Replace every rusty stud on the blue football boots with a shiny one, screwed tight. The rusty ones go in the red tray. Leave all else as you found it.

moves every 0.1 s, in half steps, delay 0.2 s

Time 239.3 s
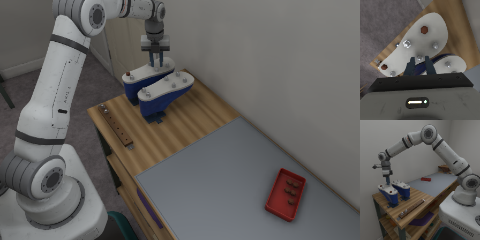C547 R480662481500600500600500504025e443570402

R515502568500494500500
R512506555500494500500
R508506534
R503502515
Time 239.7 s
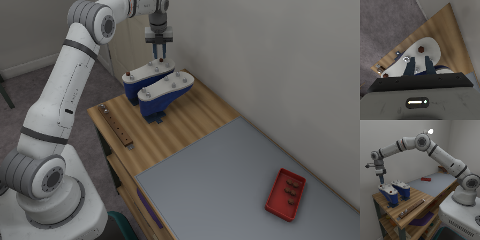C547 R483662495500600500600500508025e445580410

hold
hold
R498512500
R500524500
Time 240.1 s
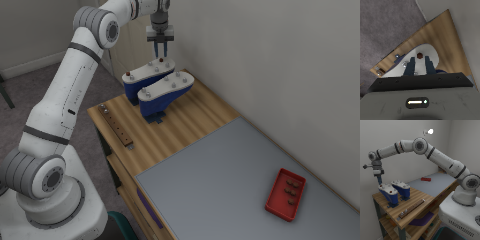C547 R484662498500600500600500509025e446586414

R500528500
R500522500
R500514500
R500508500500500500475
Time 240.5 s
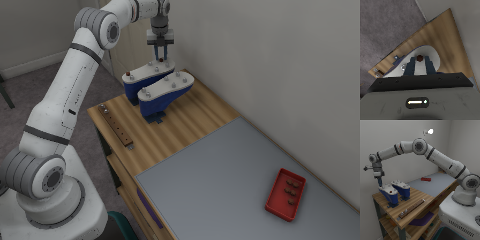C547 R484667498500600500600500509025e447587415

hold
R498500500500498500500
R500500500
hold
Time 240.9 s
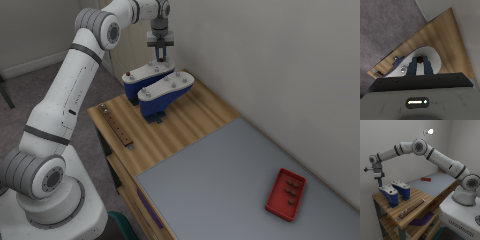C547 R484669498500600500600500509016e447587415

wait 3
R500500500500456500500
R500500500500412500500
R500500500500396500500
R500500500500394500500
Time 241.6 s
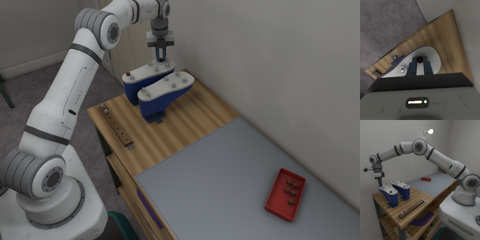C547 R484669498500600500598500522016e447587415

R500500500500394500500
R500500500500396500500
R500500500500396500500
R500500500500394500500
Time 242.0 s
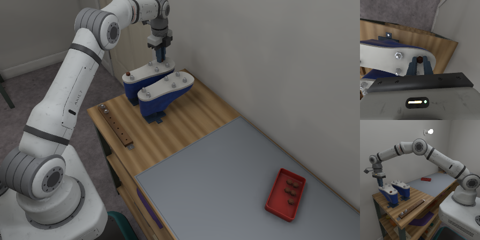C547 R484669498500600500553500585016e447587415

R500500500500394500500
R500498500498396500500
R500498500498396500500
R500498500500394500500
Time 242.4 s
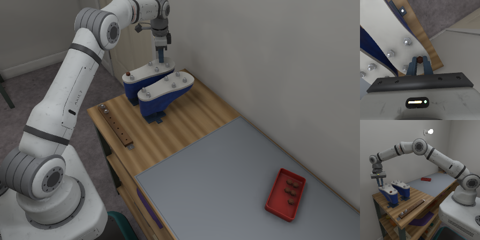C547 R484669498500600500478500598016e447587415

R500498500500394500500
R500498500500396500500
R500498500500396500500
R500498500500394500500
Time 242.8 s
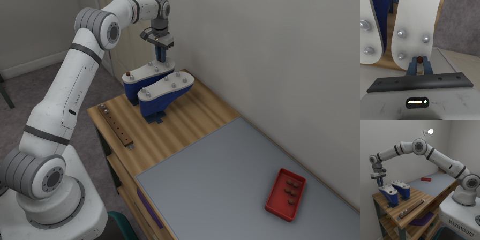C547 R484669498500600500415500553016e447587415

R500498500500394500500
R500498500500396500500
R500498500500396498500
R500498500500396498500
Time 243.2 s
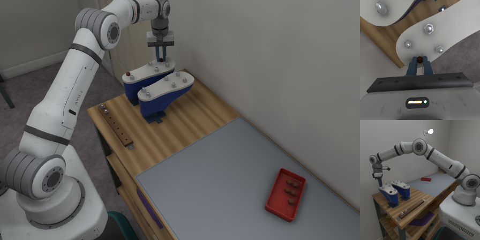C547 R484669498499600500402499478016e447587415

R500498500500394500500
R500498500500394500500
R500498500500396500500
R500498500500396500500
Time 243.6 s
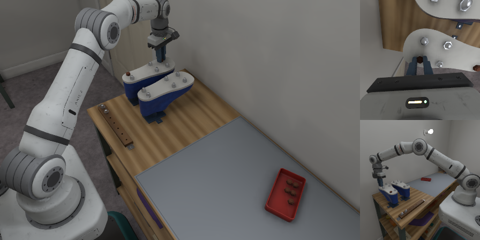C547 R484669498500600500438500421016e447587415

R500498500500394500500
R500498500500394500500
R500498500500396500500
R500498500500402500500
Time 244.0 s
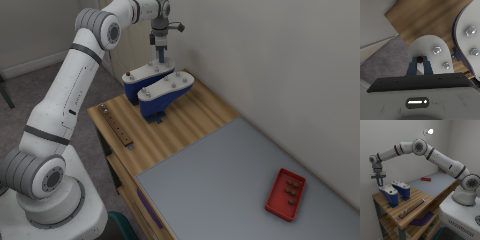C547 R484668498500600500512500401016e447587415

R500498500500438500500
hold
hold
hold
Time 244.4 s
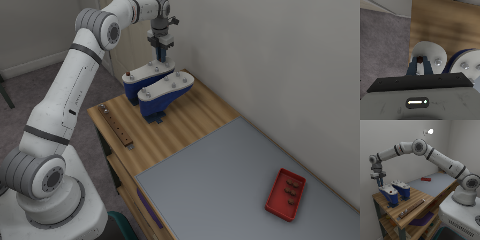C547 R484668498500600500575500434016e447587415

R500498500500502500510
R500498500500504500508
R500498500500510500500
R498498500500520500500
R498500500500540500500
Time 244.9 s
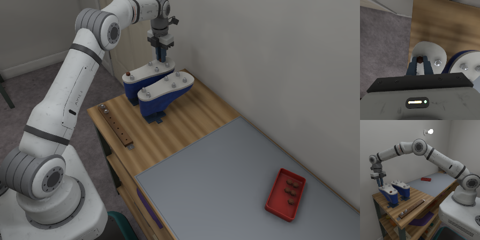C547 R484668498500600500577500436016e447587415

R500500500500562500500
R500500498500582500500
R500500498500596498500
R500500500500604498500
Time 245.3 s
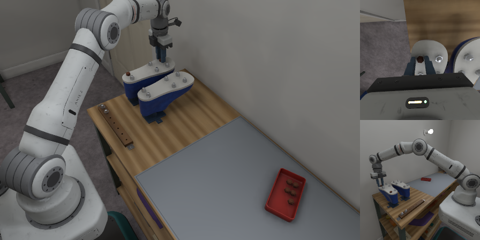C547 R484668498500600500555500416024e447587415

R500500500500606500500
R500502500500606500500
R500500500500604500500
R498500500500604500500
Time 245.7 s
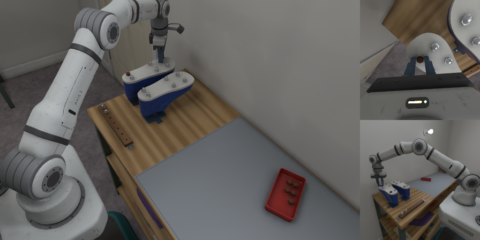C547 R484668498500600500483500401024e447587415

R500500500500606500500
R500500500500606500500
R500500500500604500500
R500498500500604500500
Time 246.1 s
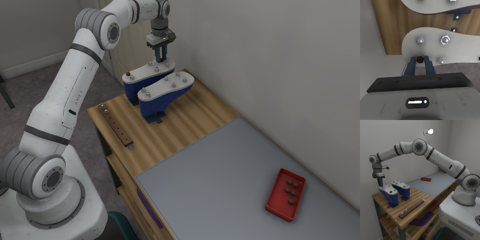C547 R484669498500600500424500435024e447587415

R500498500500606500500
R498500498500606500500
R498500498500604500500
R500498500500604498500
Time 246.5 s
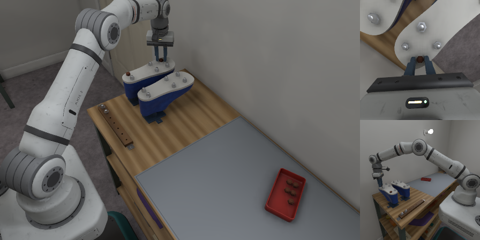C547 R484668498500600500402500518024e447588415

R500500500500606498500
R500500500502606500500
R500500500502602500500
R500498500500590500500
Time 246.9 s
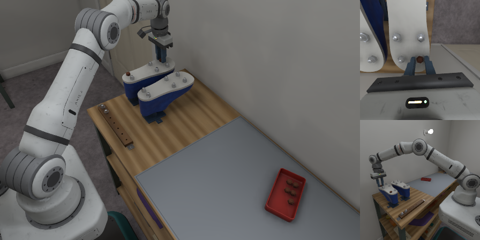C547 R484669498500600500443500582024e447587415

R500500500500574500476
R500500500500546500500
R500500500500518500500
R500498500500494500500
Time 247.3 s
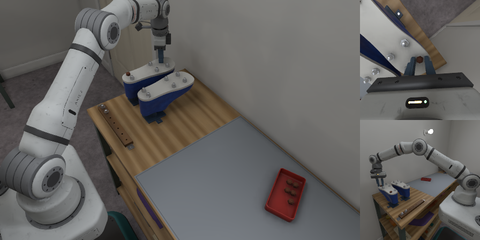C547 R484668498500600500500500600024e447587415

R500498500500474500500
R500498500500440500500
R500498500500408500500
R500498500500394500500
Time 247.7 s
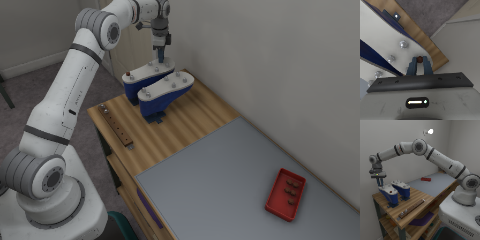C547 R484669498500600500510500600016e447587415

R500498500500392500500
R500498500500390500500
R500498500500390500500
R500498500500392500500
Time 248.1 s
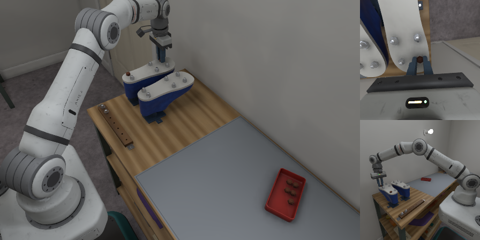C547 R484669498500600500445500584016e447587415

R500498500500392500500
R500498500500390500500
R500498500500390500500
R500498500500390498500
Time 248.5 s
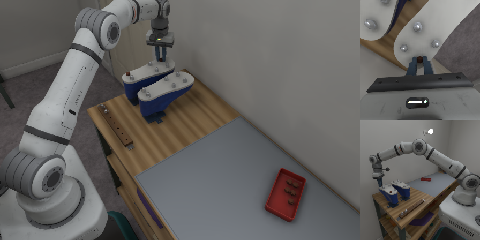C547 R484669498500600500402500518016e447587415

R500498500500392498500
R500498500500392500500
R500498500500390500500
R500498500500390500500
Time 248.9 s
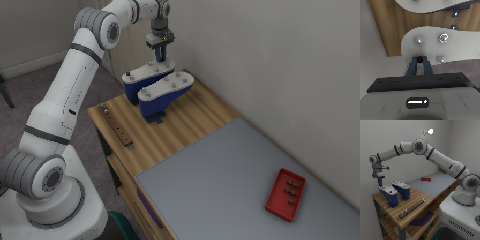C547 R484668498500600500426500432016e447587415

R500498500500390500500
R500496500500392500500
R500496500500392500500
R500496500500390500500
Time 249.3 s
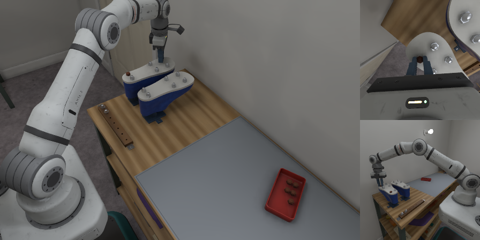C547 R484668498500600500499500400016e447587415

R500496500500398500500
R500496500500436500500
hold
hold
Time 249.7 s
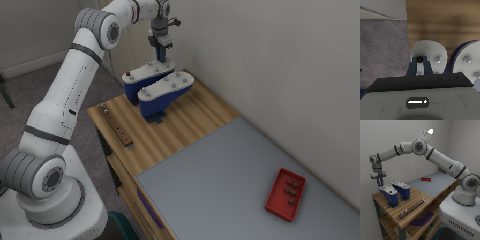C547 R484668498500600500571500429016e447587415

hold
R500496500500502498510
R500496500500504498508
R500496500500510500500
R500498500500520500500
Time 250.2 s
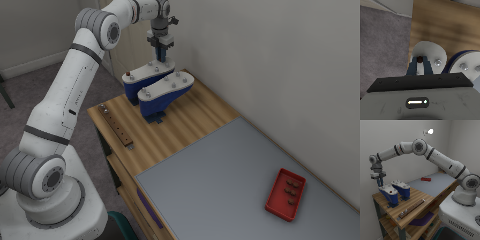C547 R484668498500600500577500436016e447587415

R500502500500540500500
R500502500500562500500
R500502500500584500500
R500502498500602500500
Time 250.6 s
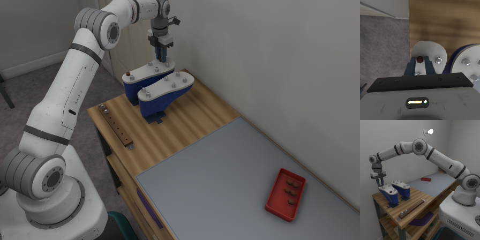C547 R484668498500600500565500424024e447587415

R500500500500610500500
R500498500500610500500
R498500500500610500500
R498500498500612500500
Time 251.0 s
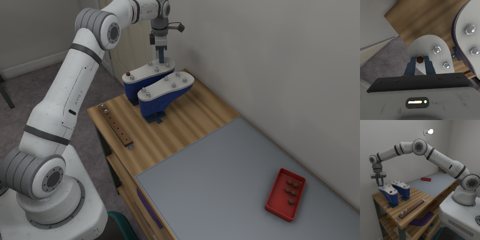C547 R484668498500600500499500400024e447587415

R500500500500612500500
R500500500500612500500
R500500500500610500500
R500498500500610500500
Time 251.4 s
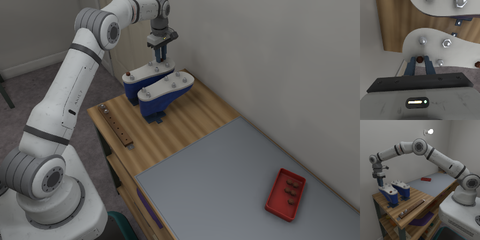C547 R484668498500600500426500433024e447587415

R500498500500612500500
R500500500500608500500
R500500500500594500500
R500500500500574500476
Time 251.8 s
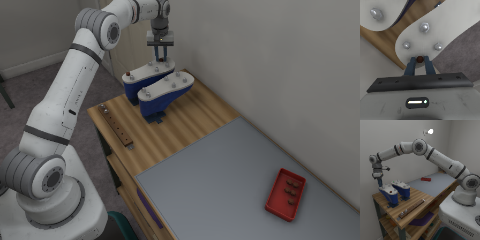C547 R484668498500600500400500499024e447587415

R500500500500546500500
R498500498500520500500
R498498498500496500500
R498498498500474500500
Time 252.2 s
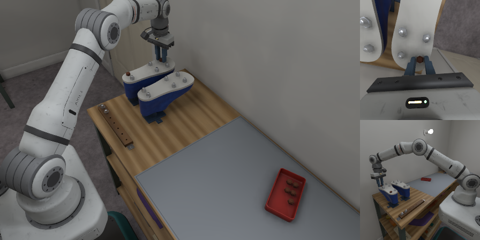C547 R484668498500600500420500561018e447587415

R498498498500442500500
R498498498500412500500
R498496498500398500500
R500496498498396500500
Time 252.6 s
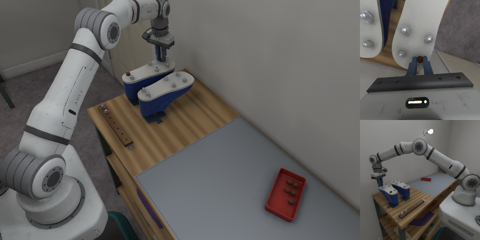C547 R484668498500600500411500545016e447587415

R500496498498398500500
R500496498500398500500
R500494498500398500500
R500494498500398500500
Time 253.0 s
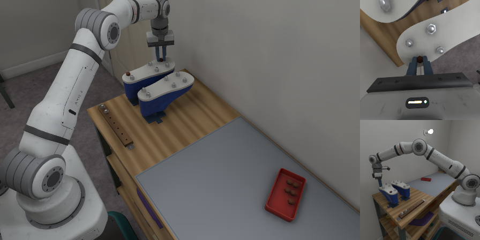C547 R484668498500600500404500471016e447587415

R500494498500398500500
R502494498500398500500
R502494498500398498500
R502492500500398498500
